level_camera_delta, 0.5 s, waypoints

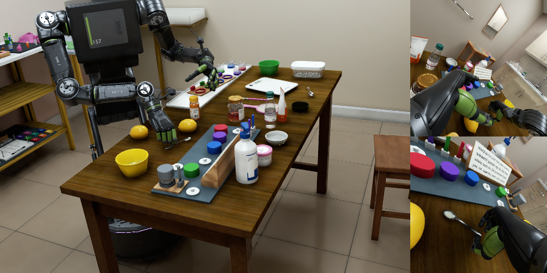R -205 749 1453, -1 100 1, 56 1 -83, 10, tips 17 29 106, 18 65 108, 6 44 74, -10 40 66, -22 39 59. L -74 570 1641, -57 26 -78, -81 -1 59, 96, tips 15 10 124, 21 -103 125, 4 -104 125, -12 -104 122, -28 -101 104. Base. Camera 1514, -4 45 89, 100 9 0

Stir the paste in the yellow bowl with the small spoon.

R499514499499499500499t500500500i500500500m500500501r500500501l500500500 L500500500t500500500i500500500m500499501r500500500l500498499
